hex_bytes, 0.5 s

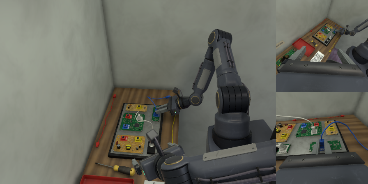R 61 935 1047, -89 44 13, 15 0 99, 14. L 13 611 486, -23 61 76, 92 -13 38, 110. Base. Camera 1778, -3 61 79, 100 5 0

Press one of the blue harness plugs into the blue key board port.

7CB80082F8007EF807FFF800800800800800800000800800800
